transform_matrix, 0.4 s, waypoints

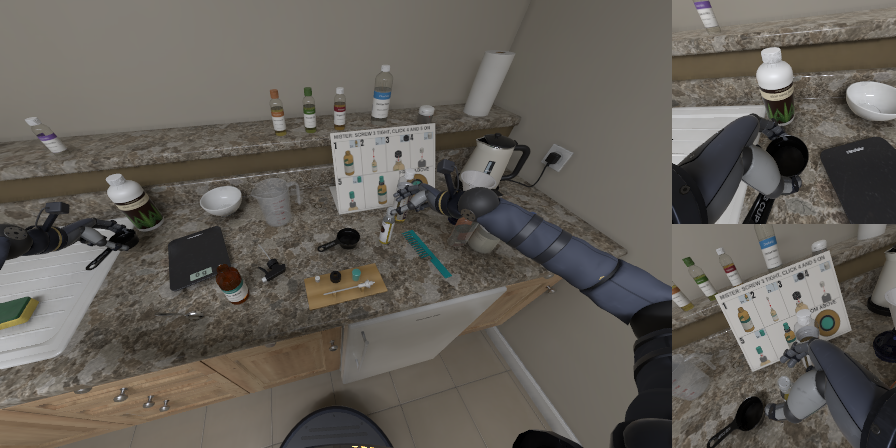R 628 -207 1096, 26 73 -63, 92 -38 -7, 66, tips 15 6 125, 23 87 126, 5 88 125, -10 40 66, -22 39 60. L 598 604 1016, 26 -43 -87, -85 -52 0, 57, tips 16 -11 124, 24 -83 125, 6 -82 125, -10 -43 56, -22 -41 51. Base. Head -3 45. Camera 131 -3 1517, 71 -4 -71, -5 -100 0
right matrix: 0.292 0.921 0.257 0.628 0.562 -0.383 0.734 -0.207 0.774 -0.070 -0.629 1.096; gripper: 0.066; thumb: 0.015 0.006 0.125; index: 0.023 0.087 0.126; middle: 0.005 0.088 0.125; ring: -0.010 0.040 0.066; little: -0.022 0.039 0.060
left matrix: 0.453 -0.853 0.260 0.598 -0.739 -0.522 -0.427 0.604 0.500 0.001 -0.866 1.016; gripper: 0.057; thumb: 0.016 -0.011 0.124; index: 0.024 -0.083 0.125; middle: 0.006 -0.082 0.125; ring: -0.010 -0.043 0.056; little: -0.022 -0.041 0.051
base: 0.000 0.000 0.000
head: -0.050 0.784

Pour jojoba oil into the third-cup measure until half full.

right matrix: 0.263 0.891 0.370 0.637 0.511 -0.454 0.730 -0.214 0.818 -0.003 -0.575 1.060; index: 0.024 0.087 0.126; middle: 0.006 0.088 0.125; little: -0.021 0.040 0.059
left matrix: 0.453 -0.853 0.260 0.599 -0.739 -0.522 -0.426 0.604 0.499 0.001 -0.867 1.017; gripper: 0.042; thumb: 0.017 -0.029 0.122; index: 0.023 -0.075 0.125; middle: 0.006 -0.072 0.123
